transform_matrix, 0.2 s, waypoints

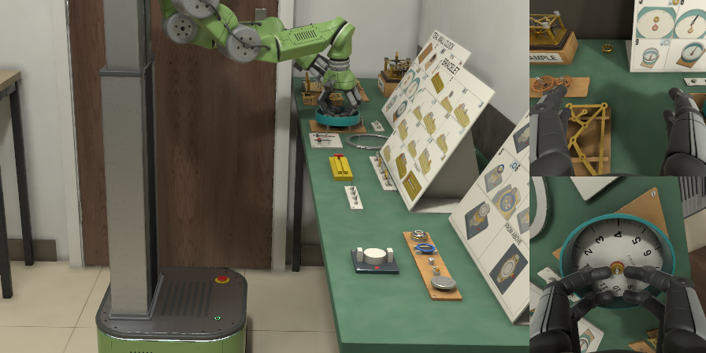R 497 28 33, 8 15 -99, -89 45 0, 14, tips 19 -15 131, 18 15 131, -18 14 130, -18 -14 130. L 500 268 95, 82 -3 -57, -4 -100 0, 126, tips 18 79 144, 18 -79 144, -18 -79 144, -18 79 144. Base. Camera 268 -2130 587, 0 94 -33, 100 0 2
right matrix: -0.448 -0.891 0.076 0.497 -0.878 0.454 0.155 0.028 -0.172 0.003 -0.985 0.033; gripper: 0.014; thumb: 0.019 -0.015 0.131; index: 0.018 0.015 0.131; middle: -0.018 0.014 0.130; ring: -0.018 -0.014 0.130
left matrix: 0.572 -0.039 0.819 0.500 -0.020 -0.999 -0.033 0.268 0.820 0.003 -0.572 0.095; gripper: 0.126; thumb: 0.018 0.079 0.144; index: 0.018 -0.079 0.144; middle: -0.018 -0.079 0.144; ring: -0.018 0.079 0.144
base: 0.000 0.000 0.000

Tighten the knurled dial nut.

right matrix: -0.216 -0.976 0.034 0.493 -0.961 0.219 0.168 0.030 -0.171 0.004 -0.985 0.031; index: 0.018 0.016 0.130
left thumb: 0.018 0.078 0.144; ring: -0.018 0.079 0.143
